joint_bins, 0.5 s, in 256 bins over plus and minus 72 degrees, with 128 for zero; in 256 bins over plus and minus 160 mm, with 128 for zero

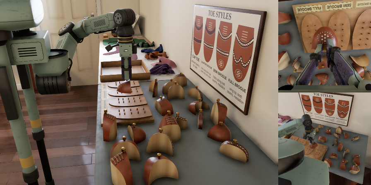R joints -81 106 58 129 57 102 136, 526 56 980, 0 0 -100, 22 98 0, 9. Torso joints 594. Base. Camera 309 -907 1312, 25 89 -39, 96 -28 -1

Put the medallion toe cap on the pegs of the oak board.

104 122 141 139 140 119 140 0 127 128 128 128
